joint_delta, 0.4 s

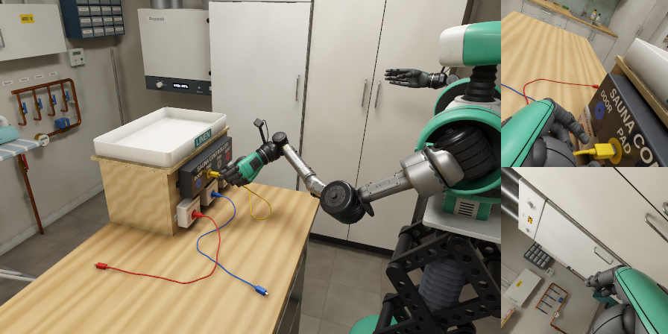R joints -38 29 83 132 -85 46 -110, 312 -506 1282, 85 53 -2, 53 -85 -2, 96, tips 15 -12 123, 21 106 124, 4 106 125, -13 107 122, -28 104 102. L joints 52 14 -45 72 -24 -98 154, 667 234 1030, 83 22 -51, 28 -96 6, 12, tips 15 -27 124, 15 -67 125, 6 -43 73, -10 -40 66, -21 -39 59. Torso joints 328. Base. Camera 66 1062 1540, 46 -78 -43, -86 -52 1

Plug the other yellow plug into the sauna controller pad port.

L500500500500500500500491t499493500i500508500m500499501r500500500l500500500 B500500500
